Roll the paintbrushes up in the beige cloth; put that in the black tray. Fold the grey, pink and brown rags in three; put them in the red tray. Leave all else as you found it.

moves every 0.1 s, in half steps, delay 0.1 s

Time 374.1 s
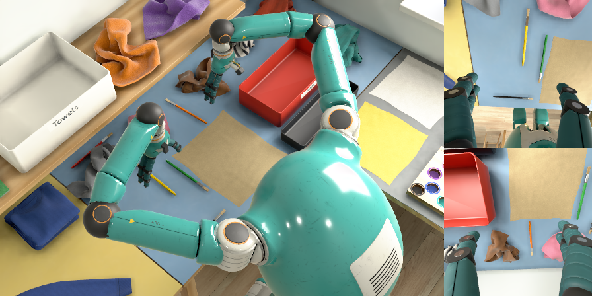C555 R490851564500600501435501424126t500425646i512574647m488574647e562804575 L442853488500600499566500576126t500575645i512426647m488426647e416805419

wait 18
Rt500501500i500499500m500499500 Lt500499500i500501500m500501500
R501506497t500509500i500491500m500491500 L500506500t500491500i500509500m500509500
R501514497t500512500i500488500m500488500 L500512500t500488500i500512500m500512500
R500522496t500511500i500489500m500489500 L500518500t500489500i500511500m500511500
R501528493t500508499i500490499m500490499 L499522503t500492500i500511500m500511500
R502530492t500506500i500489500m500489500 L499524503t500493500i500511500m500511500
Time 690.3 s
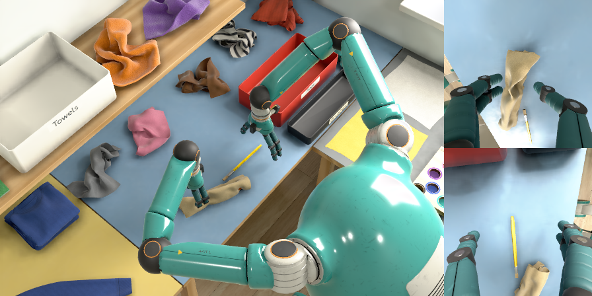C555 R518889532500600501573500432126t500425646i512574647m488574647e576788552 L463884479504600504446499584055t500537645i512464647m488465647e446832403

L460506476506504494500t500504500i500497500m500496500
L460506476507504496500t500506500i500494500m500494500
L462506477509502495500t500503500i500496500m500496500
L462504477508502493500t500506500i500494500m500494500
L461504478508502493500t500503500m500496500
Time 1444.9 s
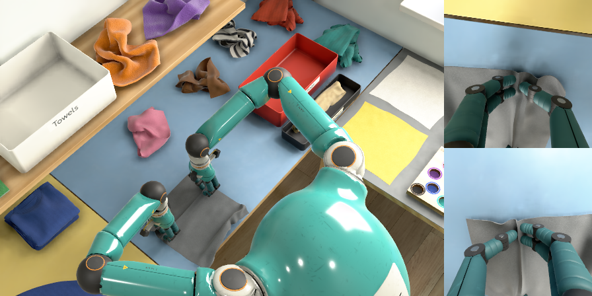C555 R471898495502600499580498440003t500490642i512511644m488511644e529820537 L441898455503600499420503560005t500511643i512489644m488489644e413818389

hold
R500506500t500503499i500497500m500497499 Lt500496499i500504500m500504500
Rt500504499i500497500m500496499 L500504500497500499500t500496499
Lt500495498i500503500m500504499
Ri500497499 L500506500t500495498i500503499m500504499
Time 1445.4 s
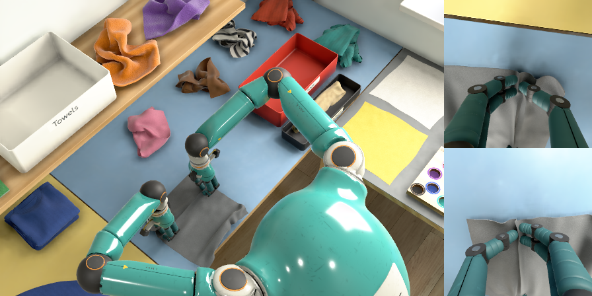C555 R471898495503600498580497440001t500491642i512510644m488509644e529820537 L441898455503600498420504560001t500510643i512492644m488492645e413818390

R500506500499500498500t500504499m500496499 Li500503499
Ri500496499 Lt500495498
R500504500
L499506498
R500506500t500504499 L499506498499500498500
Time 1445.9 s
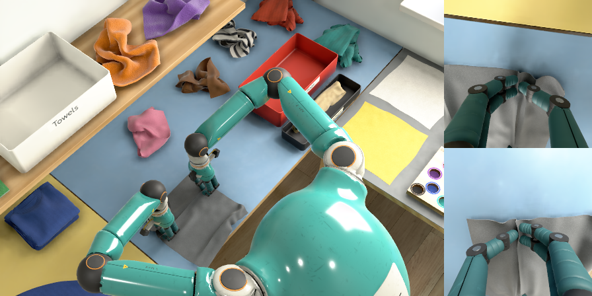C555 R471898495503600498580496440001t500492643i512509645m488509645e529820537 L441898455503600498420504560000t500509643i512492644m488492644e413818390

hold
Rm500496499
Rt500505498
hold
Ri500495499
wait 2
R500502500 L499504498
R500500500 L500500500
R500494500 L500494500
R500488500m500495499 L498488501i500503500
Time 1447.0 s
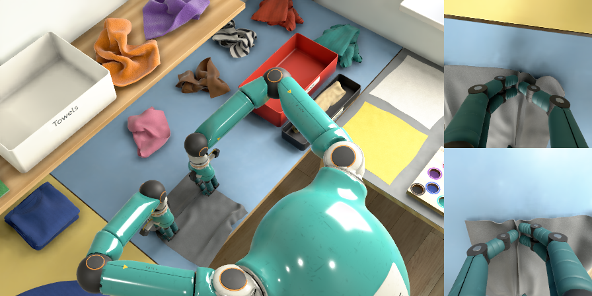C555 R471898495504600498580496440000t500492643i512508645m488509645e529820537 L441898455503600497420504560000t500509643i512492644m488493644e413818390

R500486500498502501500 L498484501500502500500
R500486500t500505498 L500486500t500495498m500503499
R500486500i500496499m500495498 L500486500i500504499
R500486500t500506498 L500486500500502500500m500504499
R500488500 L500488500
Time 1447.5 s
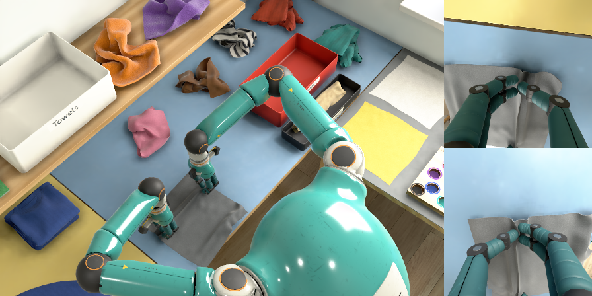C555 R471894495503600497579496439000t500492643i512508645m488508645e530818537 L441894455503600497421504561000t500509643i512493645m488493645e413816389

R500492500i500495498 L500492500t500494498
R500496500500502500500m500495498
hold
Li500505498m500505498
hold
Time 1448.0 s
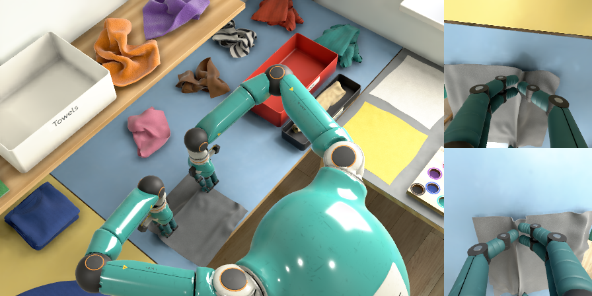C555 R471892495503600497579496438000t500492643i512508645m488508645e530818537 L441893455503600497421504561000t500509643i512492645m488493645e413816389

R500498500t500506498 L500498500
R502486499 L501486502
R502472499500502500500m500494498 L499470503501502502500
R501454497t500507497i500494498 L497452504501504502500
R501440497500504500500 L496440505500504500500
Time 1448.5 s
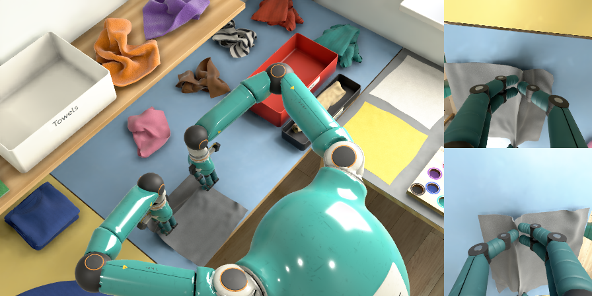C555 R472886495503600497578496438000t500492644i512508645m488508646e531815537 L441887455503600498422503563000t500509643i512492645m488493645e413813388

R501434497502504499500 L494434506500504500500
R502432499502504499500 L494434506500504500500
R498432501500504500500 L493434508500504500500e507466501
R495434503 L491434509
R490436508 L491434509
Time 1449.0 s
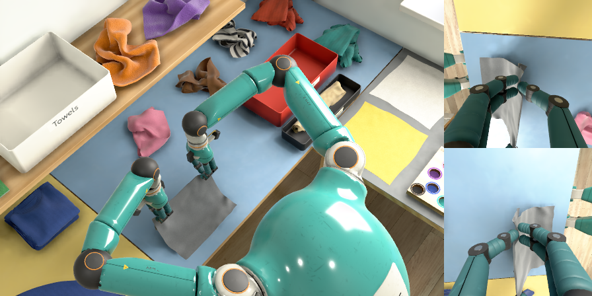C555 R471868495502600498576497435000t500492644i512508646m488508646e532805536 L439869457503600498424503565000t500509643i512492645m488493645e415805388

R487436509 L489436508
R487436509e498466488 L488436511
R486436512 L488436511
R487434514 L488434511
R485434510 L488434511e512468509
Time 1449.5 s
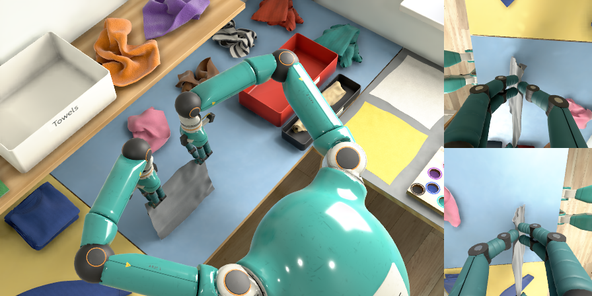C555 R468850498503600498576496435000t500492644i512508646m488508646e532797533 L436851460503600498424503565000t500509643i512492645m488493645e417799389

R487436509 L488436511
R487436509 L487436509
R487436509 L487436509
R488438511 L488436511
R490448510 L490448510
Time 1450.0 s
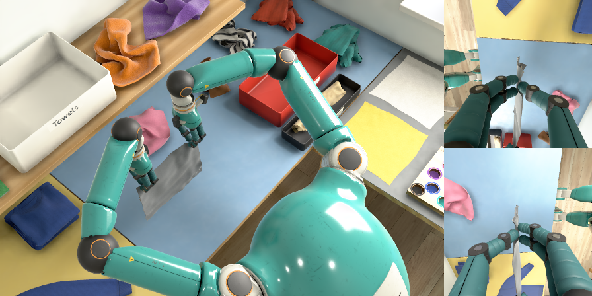C555 R464833501503600498576496435000t500492644i512508646m488508646e530791529 L432833463503600498424503565000t500509643i512492645m488493645e420792393

R492464507 L492464507
R495482503 L497482504
hold
L500500500
hold
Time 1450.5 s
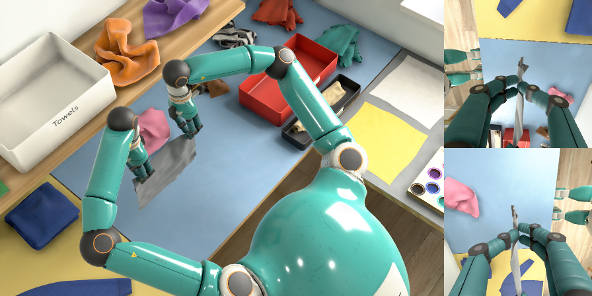C555 R463828502503600498576496435000t500492644i512508646m488508646e529789527 L431828464503600498424503565000t500509643i512492645m488493645e421790394

hold
hold
hold
hold
hold
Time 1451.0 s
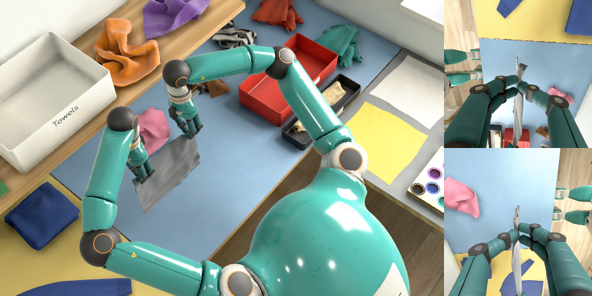C555 R463828502503600498576496435000t500492644i512508646m488508646e529789527 L431828464502600498424503565000t500509643i512492645m488493645e421790394

hold
hold
hold
hold
hold
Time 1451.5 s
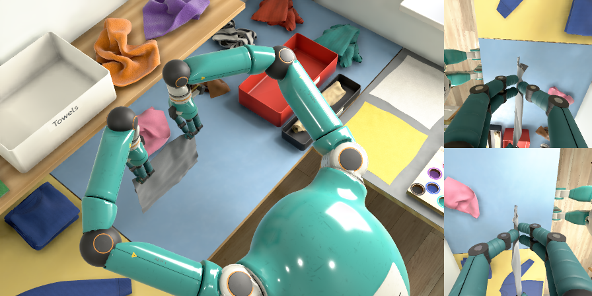C555 R463828502503600498576496435000t500492644i512508646m488508646e529789527 L431828464502600498424503565000t500509643i512492645m488493645e421790394

hold
hold
hold
hold
hold
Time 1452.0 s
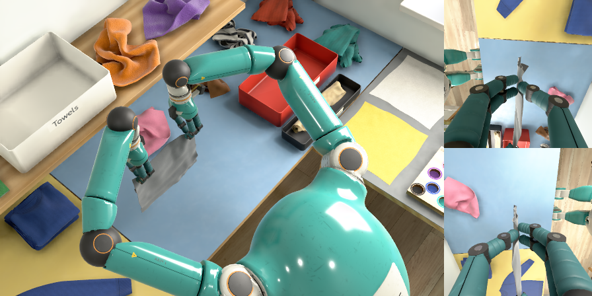C555 R463828502503600498576496435000t500492644i512508646m488508646e529789527 L431828464502600498424503565000t500509643i512492645m488493645e421790394

hold
hold
hold
hold
hold
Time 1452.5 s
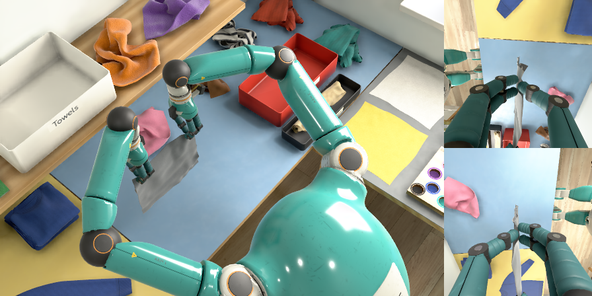C555 R463828502503600498576496435000t500492644i512508646m488508646e529789527 L431828464502600498424503565000t500509643i512492645m488493645e421790394

hold
hold
hold
hold
B501499498
B502494493
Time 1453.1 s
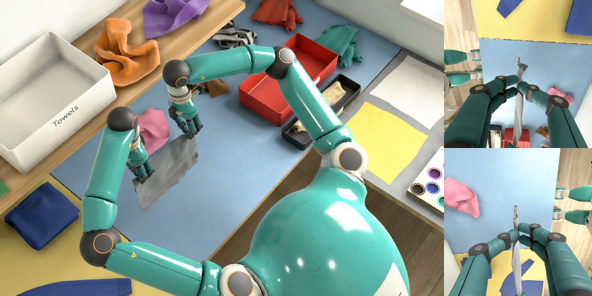C555 R463828502503600498576496435000t500492644i512508646m488508646e529789528 L431828464502600498424503565000t500509643i512492645m488493645e421790394

B505488485
B507482476
B509476469
B511471464
B512468459
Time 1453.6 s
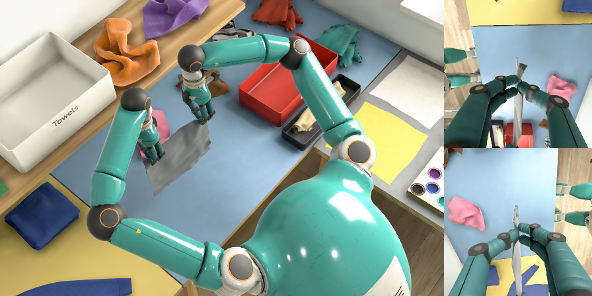C555 R477828520503600498569496428000t500492644i512508646m488508646e545789539 L441828486502600498431503572000t500509643i512492645m488493645e425790417

B513466456
B513464454
B513464454
B512466456
B512468459
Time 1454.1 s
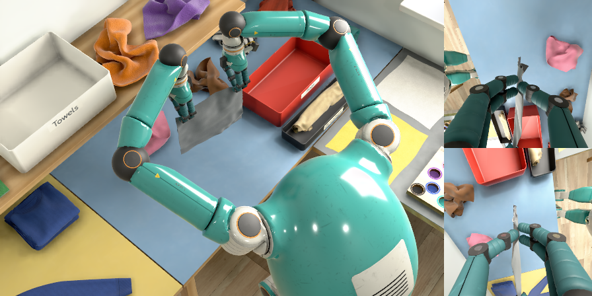C555 R505828550502600497556496417000t500492644i512508646m488508646e575789557 L464828522502600497444503583000t500509643i512492645m488493645e436790456

B511471463
B509475468
B507481475
B505487482
B503493490
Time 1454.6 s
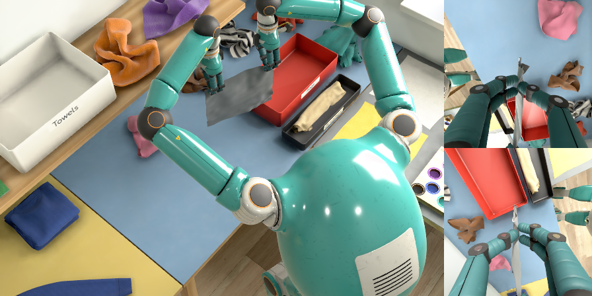C555 R526828566501600497547496412000t500492644i512508646m488508646e596789565 L482828543501600497453503588000t500509643i512493645m488493645e447790481

hold
hold
hold
hold
hold
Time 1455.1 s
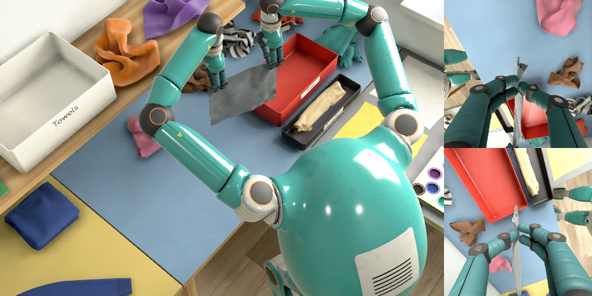C555 R526828566502600497546496411000t500492644i512508646m488508646e597789565 L483828543502600497454503589000t500509643i512493645m488493645e447790482

hold
hold
R505500509500498500500 L508500507500498500500
R513500520500496500500 L518500515500496500500
R522500536500494500500 L525500525500494500500
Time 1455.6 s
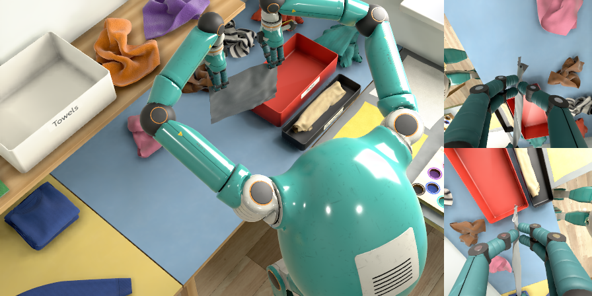C555 R528828569502600497548496412000t500492644i512508646m488508646e598789566 L485828545502600497452503588000t500509643i512493645m488493645e449790484

R527500545500492500500 L531500531500492500500
R528500546500490500500e524498503 L534500534500490500500
R529500548501490502500e525490500 L536500533500490500500
R528498546501490502500e523496501 L536500533500490500500
R528500546500492500500e517502502 L537500534500492500500
